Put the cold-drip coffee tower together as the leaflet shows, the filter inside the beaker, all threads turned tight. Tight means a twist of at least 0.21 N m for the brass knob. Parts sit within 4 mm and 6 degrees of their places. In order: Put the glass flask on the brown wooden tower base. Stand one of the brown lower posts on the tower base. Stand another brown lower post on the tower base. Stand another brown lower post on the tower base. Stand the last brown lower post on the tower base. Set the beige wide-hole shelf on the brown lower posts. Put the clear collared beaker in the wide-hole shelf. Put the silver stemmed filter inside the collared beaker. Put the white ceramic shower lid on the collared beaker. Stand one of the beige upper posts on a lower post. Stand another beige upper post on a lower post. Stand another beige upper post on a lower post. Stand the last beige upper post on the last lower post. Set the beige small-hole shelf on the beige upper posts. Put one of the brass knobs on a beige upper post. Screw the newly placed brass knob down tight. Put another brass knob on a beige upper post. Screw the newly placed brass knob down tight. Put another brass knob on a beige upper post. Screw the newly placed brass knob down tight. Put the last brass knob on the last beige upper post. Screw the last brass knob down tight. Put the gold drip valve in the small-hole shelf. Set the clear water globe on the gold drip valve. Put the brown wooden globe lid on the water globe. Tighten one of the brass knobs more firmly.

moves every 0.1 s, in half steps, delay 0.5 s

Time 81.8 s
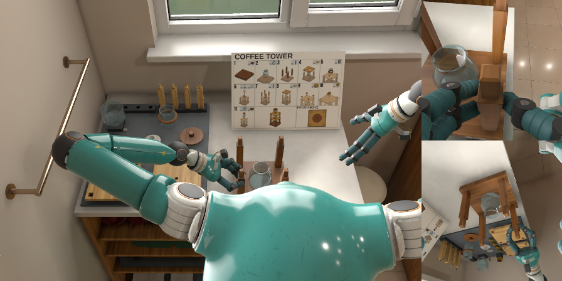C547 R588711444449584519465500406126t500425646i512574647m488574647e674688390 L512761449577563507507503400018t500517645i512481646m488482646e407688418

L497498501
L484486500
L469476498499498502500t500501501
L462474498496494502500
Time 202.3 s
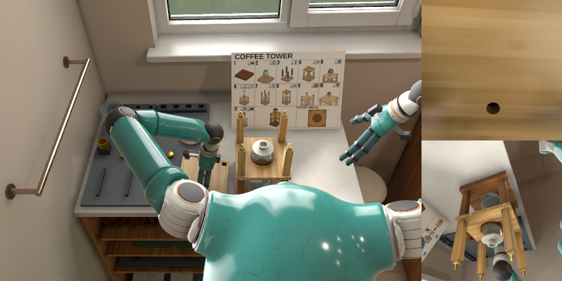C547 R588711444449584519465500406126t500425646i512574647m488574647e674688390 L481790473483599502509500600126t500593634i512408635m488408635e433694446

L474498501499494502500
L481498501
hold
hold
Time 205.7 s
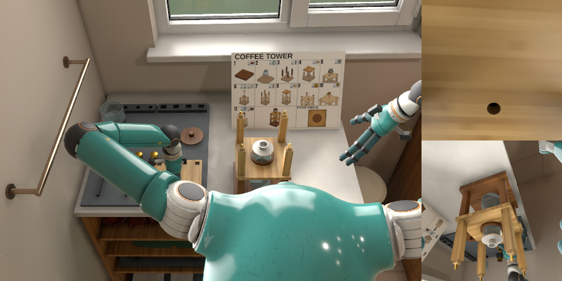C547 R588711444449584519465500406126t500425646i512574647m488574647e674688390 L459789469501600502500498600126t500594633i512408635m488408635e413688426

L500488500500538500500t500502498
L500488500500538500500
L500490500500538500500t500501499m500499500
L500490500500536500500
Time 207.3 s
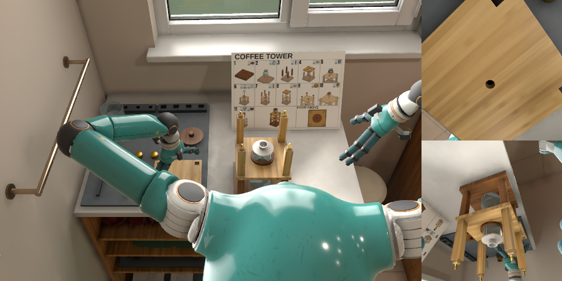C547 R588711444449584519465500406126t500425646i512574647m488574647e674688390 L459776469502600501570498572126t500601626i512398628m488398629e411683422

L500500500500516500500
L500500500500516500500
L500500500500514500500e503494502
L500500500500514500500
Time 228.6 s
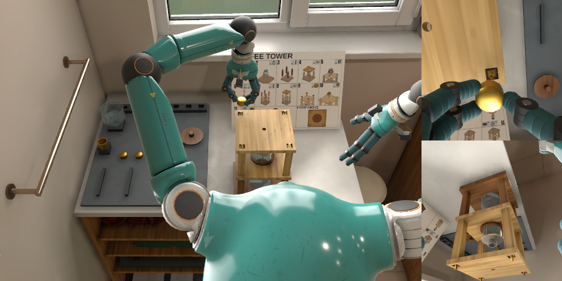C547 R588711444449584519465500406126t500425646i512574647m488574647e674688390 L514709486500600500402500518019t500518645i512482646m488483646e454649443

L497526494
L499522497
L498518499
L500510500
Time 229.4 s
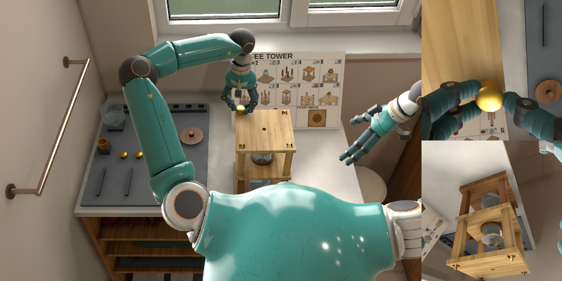C547 R588711444449584519465500406126t500425646i512574647m488574647e674688390 L513717484500600500402500518018t500518645i512482646m488483646e451651443

L500504500500550500500
L500504500500594500500
L499504502500614500500
L500504500500620500500
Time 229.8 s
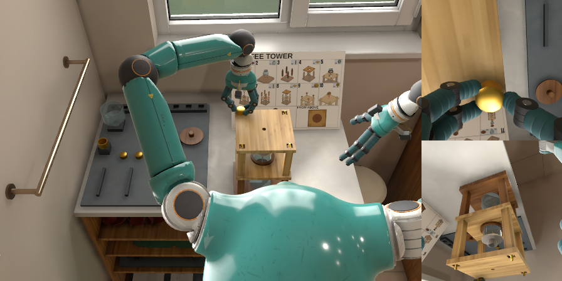C547 R588711444449584519465500406126t500425646i512574647m488574647e674688390 L513717485500600501402500518018t500518645i512482646m488484646e452651443

L500504500500620500500e495518509
L500504500500622500500
L500504500502622501500
L500504500502620501500
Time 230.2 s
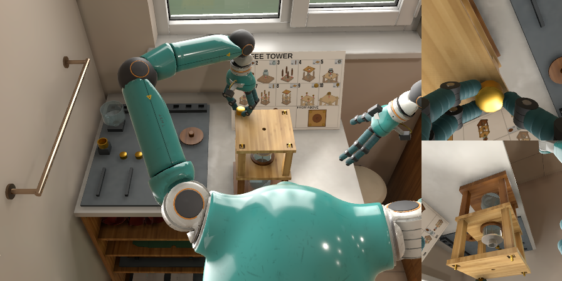C547 R588711444449584519465500406126t500425646i512574647m488574647e674688390 L514717485501600501420500560018t500518645i512482646m488484646e451653444

L500504500500620500500
L500504500500622500500e499516506
L498504499500622500500
L498504499500622500500
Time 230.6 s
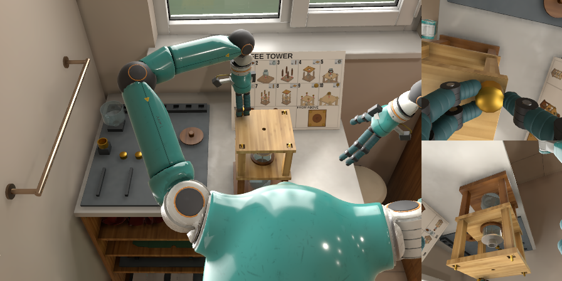C547 R589711444449584519465500406126t500425646i512574647m488574647e674688390 L514717484501600500497500600018t500518645i512482646m488484646e449657446

L498504499500620500500
L498504499500620500500
L498504499500622500500e500512504
L497504501502620501500
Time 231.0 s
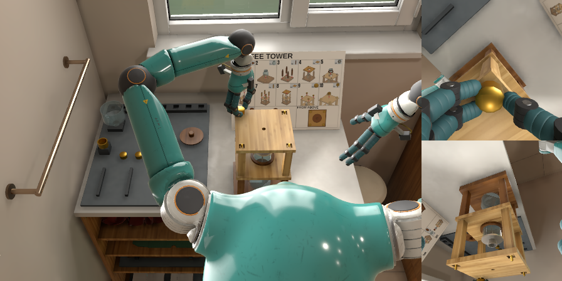C547 R588711444449584519465500406126t500425646i512574647m488574647e674688390 L514717484501600500576499565018t500518645i512482646m488484646e449662448

L497504501502620501500
L497504501500622500500
L497504501500622500500
L497504501500620500500e500512504
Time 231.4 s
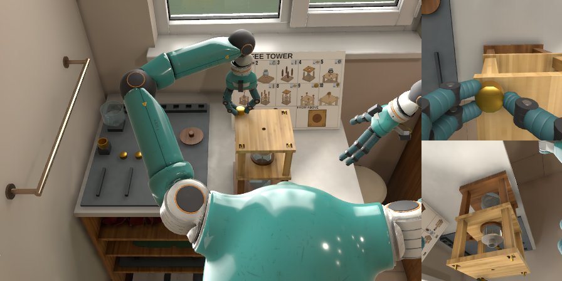C547 R588711444449584519465500406126t500425646i512574647m488574647e674688390 L514717484501600499598499481018t500518645i512482646m488484646e448666449

L499502502500620500500
L499502502500620500500
L499502502500620500500
L499502502500614500500e501510503
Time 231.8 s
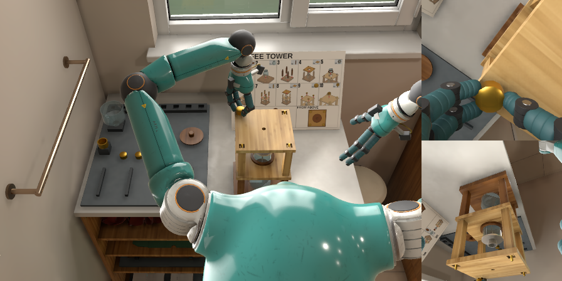C547 R588711444449584519465500406126t500425646i512574647m488574647e674688390 L513718484500600499547500412018t500518645i512482646m488484646e448669450

L499498502500572500500
L500496500502518501500t500490497i500508498m500505499
L501496498500454500500t500497499i500503499m500502499
L501496498500406500500t500501500i500499500m500499500
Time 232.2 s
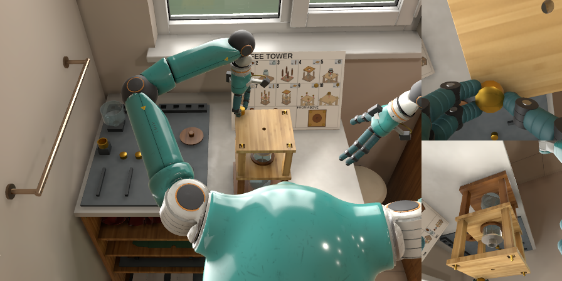C547 R588711444449584519465500406126t500425646i512574647m488574647e674688390 L513718484500600500460500408018t500518645i512482646m488484646e448672451

L503498499500384500500t500502500i500498500m500498500
L503498499500380500500t500503500i500497500m500497500
L503500499498380499500t500503500i500496500m500496500e503482495
L504502500498380499500t500504500m500495500
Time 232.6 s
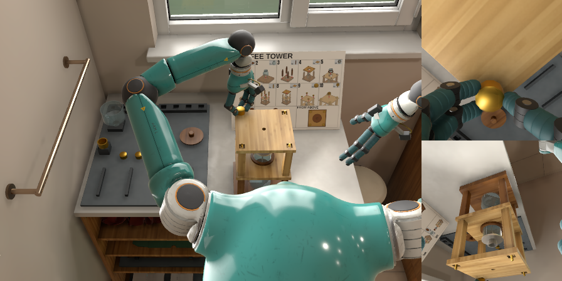C547 R588711444449584519465500406126t500425646i512574647m488574647e674688390 L513717484499600501430500428019t500518645i512481646m488483646e448673451

L503502502500382500500
L501502503500380500500m500497500
L499500502500380500500t500501500i500499500e499482495
L499500502500380500500
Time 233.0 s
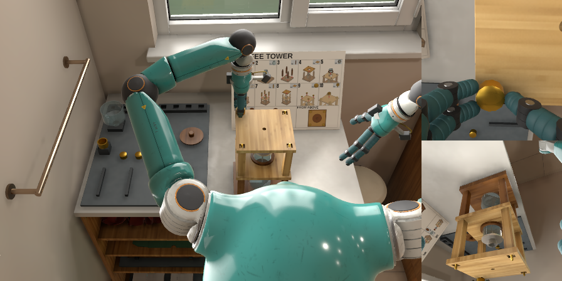C547 R588711444449584519465500406126t500425646i512574647m488574647e674688390 L514717484499600500508500400025t500522646i512479647m488481646e448671451

L499500502500382500500
L499498502500382500500
L499500502498380499500e501480491
L499500502498380499500
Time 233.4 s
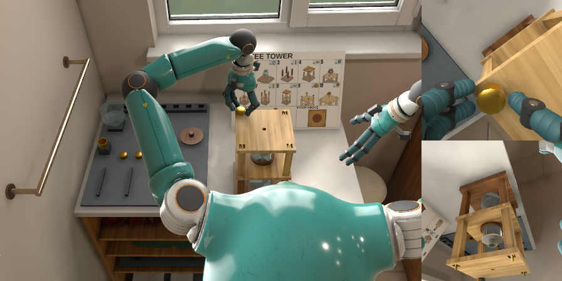C547 R588711444449584519465500406126t500425646i512574647m488574647e674688390 L514717484500600499583500444032t500525646i512476647m488476646e449668450

L497500501500382500500
L497502501500380500500
L498500499500380500500
L498500499500380500500e503476490
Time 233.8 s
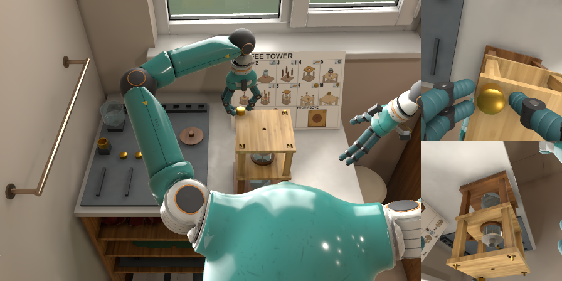C547 R588711444449584519465500406126t500425646i512574647m488574647e674688390 L514717485500600499595500530032t500525646i512475647m488476646e449664449

L498500499499382502500
L498500499500382500500
L499498497500382500500
L499500497500380500500e507476488
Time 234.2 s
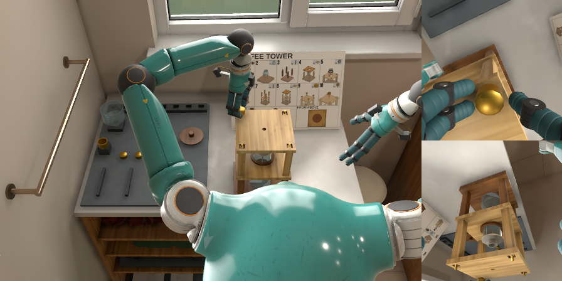C547 R588711444449584519465500406126t500425646i512574647m488574647e674688390 L513717485501600500536499593032t500525646i512475647m488476646e449660447

L499500497500380500500
L501500498500380500500
L501504498498380499500
L500500500500390500500
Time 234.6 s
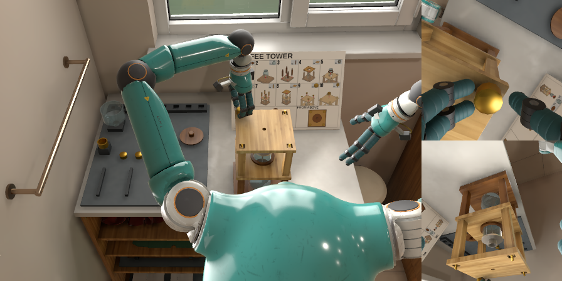C547 R588711444449584519465500406126t500425646i512574647m488574647e674688390 L513717485501600501450499587032t500525646i512475647m488476646e449656445

L501498498500432500500
L501498498500474500500
hold
hold
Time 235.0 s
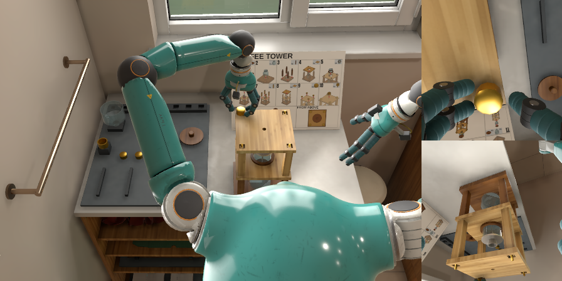C547 R588711444449584519465500406126t500425646i512574647m488574647e674688390 L513717484500600501401499514032t500525646i512475647m488476646e451651443

Lt500498500i500503500m500502500
Lt500496499i500503499
Lt500498500i500502500
Lt500496499i500503499m500503500
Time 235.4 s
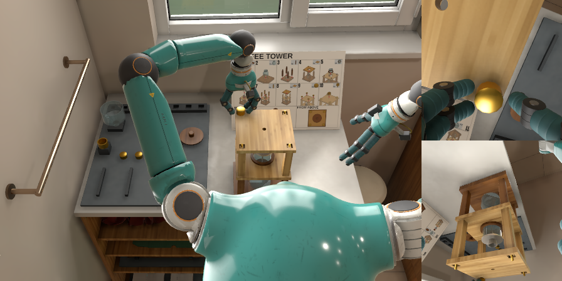C547 R588711444449584519465500406126t500425646i512574647m488574647e674688390 L513717484499600501404499472032t500525646i512475647m488476646e452649442

Lt500497500i500503500
Lt500496500i500504500m500504500
Lt500496500i500504500m500504500
Lt500499500i500504500m500504500
Lt500498499i500502499m500502499
Lt500493497i500505498m500505498
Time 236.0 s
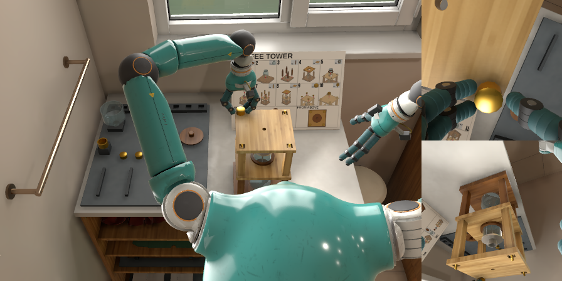C547 R588711444449584519465500406126t500425646i512574647m488574647e674688390 L513717484499600501404499472027t500522645i512478646m488478646e452649442

Lt500487495i500508497m500508497
hold
L500500500500508500500i500509497m500509497
L500500500500546500500e497502501
L499502502500588500500
L499502502500606500500
L499500502500610500500
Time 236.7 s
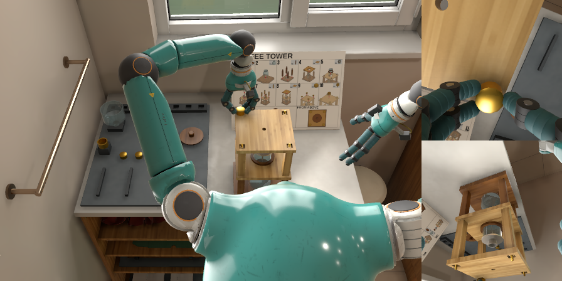C547 R588711444449584519465500406126t500425646i512574647m488574647e674688390 L513717484499600501404499473020t500518645i512482646m488481646e452649442

L499502502500612500500
L501502503500612500500
L501500503500612500500e496516507
L501500503500610500500
